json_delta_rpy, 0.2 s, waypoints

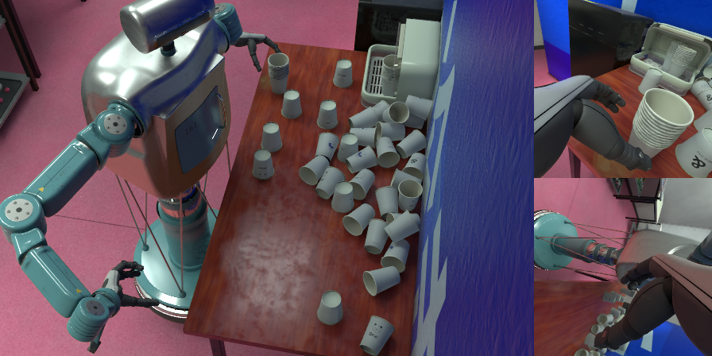R 310 -472 273, 40 66 -64, -88 46 -7, 84, tips 15 -3 125, 21 96 126, 4 97 126. L 47 509 94, 76 -26 -60, -28 -96 6, 82, tips 15 3 125, 21 -94 126, 4 -94 125. Base. Camera 977 -943 1614, -34 52 -78, 85 52 -3

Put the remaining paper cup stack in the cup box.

{"right": {"position": {"x": 0.6, "y": -0.3, "z": -0.6}, "thumb": {"thumb_x": 0.1, "thumb_y": 0.1, "thumb_z": 0.0}, "index": {"index_x": 0.0, "index_y": 0.2, "index_z": 0.0}, "middle": {"middle_x": 0.1, "middle_y": 0.2, "middle_z": 0.0}}, "left": {"position": {"x": 29.1, "y": -10.7, "z": -19.0}, "rotation": {"roll": -0.2, "pitch": -0.1, "yaw": 0.0}, "grip": 0.81, "thumb": {"thumb_x": 0.0, "thumb_y": -2.4, "thumb_z": 0.0}, "index": {"index_x": 0.0, "index_y": 3.0, "index_z": 0.0}, "middle": {"middle_x": 0.0, "middle_y": 3.2, "middle_z": 0.0}}, "base": {"forward": 0.4, "left": -0.3, "turn_left": 0.0}}
